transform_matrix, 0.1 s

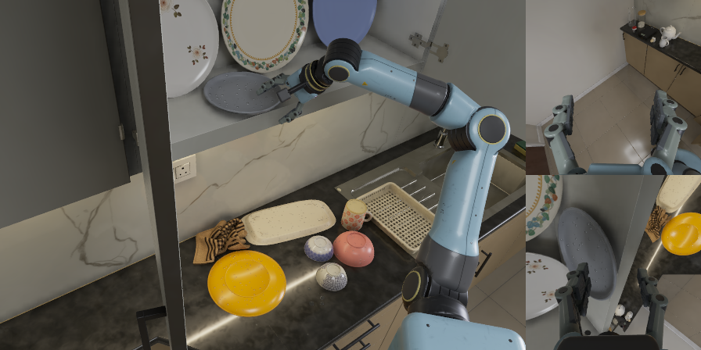R 419 -571 666, 58 -32 -75, -65 36 -66, 70. L 248 496 692, 80 24 -55, 13 -96 -23, 104. Camera 332 326 1228, 8 -75 -66, -98 -17 7
right matrix: -0.485 -0.654 0.580 0.419 -0.875 0.365 -0.319 -0.571 -0.003 -0.662 -0.749 0.666; gripper: 0.070
left matrix: 0.589 0.133 0.797 0.248 -0.112 -0.963 0.243 0.496 0.800 -0.232 -0.553 0.692; gripper: 0.104

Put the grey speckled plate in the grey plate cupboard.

right matrix: -0.485 -0.655 0.580 0.419 -0.875 0.365 -0.320 -0.571 -0.002 -0.662 -0.749 0.666
left matrix: 0.589 0.133 0.797 0.248 -0.111 -0.964 0.243 0.496 0.800 -0.232 -0.553 0.692
